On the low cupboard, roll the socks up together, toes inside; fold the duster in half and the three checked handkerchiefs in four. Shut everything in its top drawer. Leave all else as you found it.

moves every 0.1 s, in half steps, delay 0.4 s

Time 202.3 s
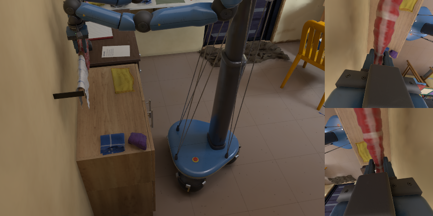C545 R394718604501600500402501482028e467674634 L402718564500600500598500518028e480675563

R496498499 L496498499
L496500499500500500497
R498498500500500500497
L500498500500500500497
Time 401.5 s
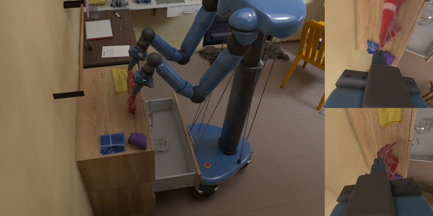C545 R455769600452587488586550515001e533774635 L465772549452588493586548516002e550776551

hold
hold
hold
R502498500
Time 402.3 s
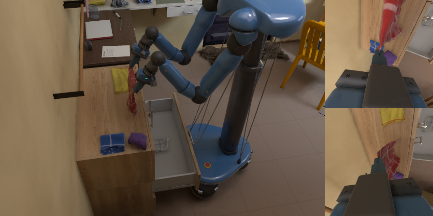C545 R457766600448584486583554514001e535775635 L466770549448585492584552516002e552777551

hold
hold
hold
hold
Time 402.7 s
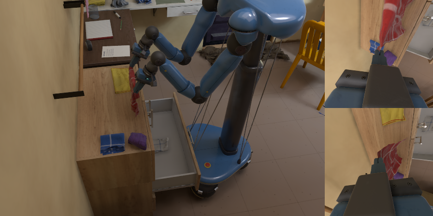C545 R457766600448584486583554514001e535775635 L466770549448585492584552516002e552777551

hold
hold
hold
hold
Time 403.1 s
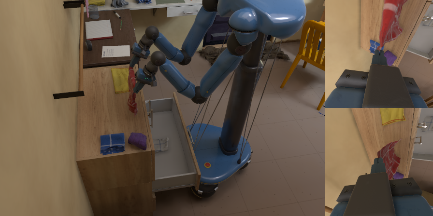C545 R457766600448584486583554514001e535775635 L466770549448585492584552516002e552777551

hold
hold
hold
hold
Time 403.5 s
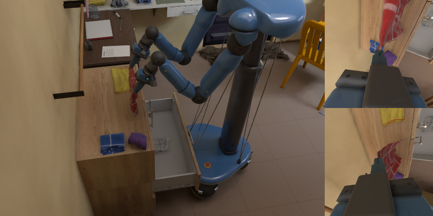C545 R457766600448584486583554514001e535775635 L466770549448585492584552516002e552777551

hold
hold
hold
hold
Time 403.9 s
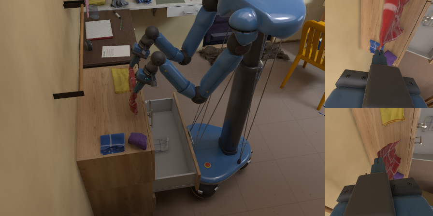C545 R457766600448584486583554514001e535775635 L466770549448585492584552516002e552777551

hold
hold
hold
hold
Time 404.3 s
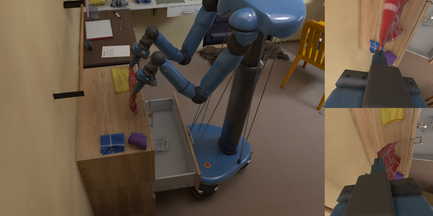C545 R457766600448584486583554514001e535775635 L466770549448585492584552516002e552777551

R522506504 L524504504500500498500
R543512508502502500500 L546510506
R549514509 L552514507
R545516510 L548516507
R539522509 L540520505498500498500
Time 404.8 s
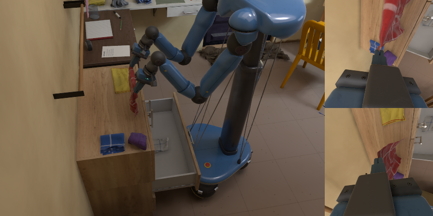C545 R457766600448584486583554514001e535775635 L466770549448585492584552516002e552777551

R531524508502500498500 L532522504499500496500
R523526506503500496500 L526526505499500494500
R519530506503502494500 L522530504501500492500
R519536506504502491500 L520534502502500490500
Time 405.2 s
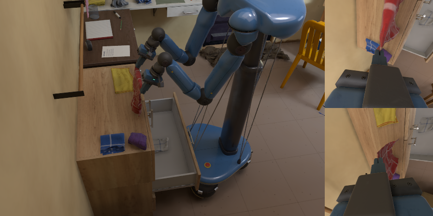C545 R465769602448584487583554513001e543779638 L475772550449586492584552516002e561781551

R519538506504500489500 L518538499500498490500
R515540505506500489500 L514540501499498492500
R511540504506500489500 L512540502501500492500
R506538503504500489500 L506536501501500492500
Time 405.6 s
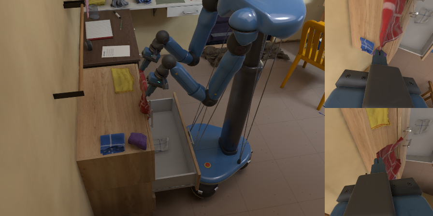C545 R472775604450586489585552514001e549782641 L482778551453588492586548516002e567782551

R498532502502500488500 L496532497501500492500
R486528499502500490500 L485528495501500492500
R474526497504500491500 L475524493501500492500
R462524495504500491500 L465522494502500490500
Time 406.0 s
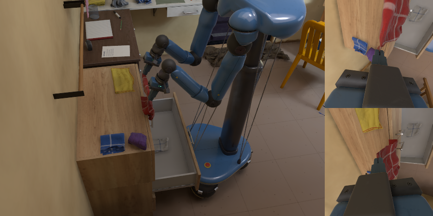C545 R476784604457590492589544516001e552783643 L486787552459591493589542517002e572784551

R457520492502500490500 L457522492502500490500
R457520492502500490500 L455522492501500492500
R458522494502500490500 L459522492501500492500
R462522495501500492500 L463522493499500492500
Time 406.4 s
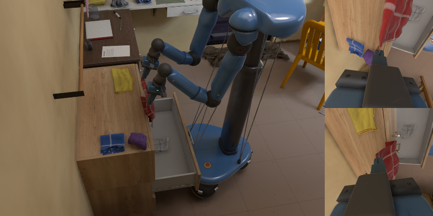C545 R473791604465593494592536517001e550782642 L483794551465593494592536517002e570783551

R465522494501500494500 L465522494499500492500
R465522494501500494500 L465522492501500494500
R463522493501500494500 L463522491501500494500
R463522493501500496500 L463522493501500494500
